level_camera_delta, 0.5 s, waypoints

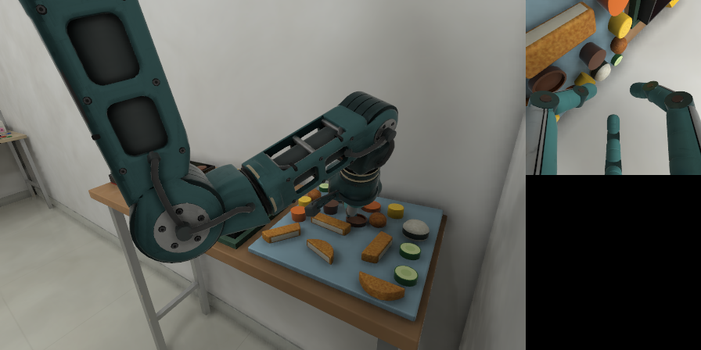R 153 253 537, 9 46 88, -3 -89 46, 50, tips 0 -33 152, 29 17 153, -29 16 153. Base. Camera 345, -3 38 92, 100 9 0

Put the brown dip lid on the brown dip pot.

R510504488502597569500t500500500i500500500m500500500 B500500500
